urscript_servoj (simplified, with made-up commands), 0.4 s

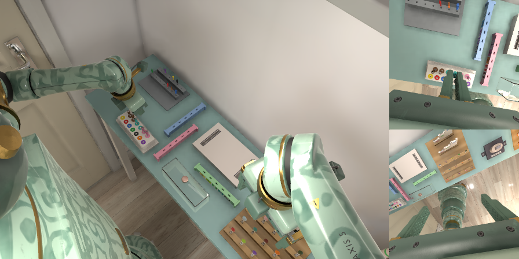R joints 113 31 -103 111 -104 98 -133, 397 -107 368, 0 0 -100, 0 -100 0, 110. L joints -11 47 -3 122 70 -104 69, 330 375 114, 21 4 -98, 20 -98 0, 7. Torso joints 440. Base. Camera 211 -181 932, 25 43 -87, 88 -48 1
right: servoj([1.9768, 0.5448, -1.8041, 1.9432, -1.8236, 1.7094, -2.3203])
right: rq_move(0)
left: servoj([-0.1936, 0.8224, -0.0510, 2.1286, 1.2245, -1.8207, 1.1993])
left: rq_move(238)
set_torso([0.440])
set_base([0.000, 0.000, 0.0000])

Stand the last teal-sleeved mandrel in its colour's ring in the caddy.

right: servoj([1.9770, 0.5450, -1.8041, 1.9443, -1.8242, 1.7092, -2.3194])
left: servoj([-0.2344, 0.8150, -0.0605, 2.1719, 1.2021, -1.8210, 1.2273])
left: rq_move(244)
set_base([0.000, 0.000, 0.0001])
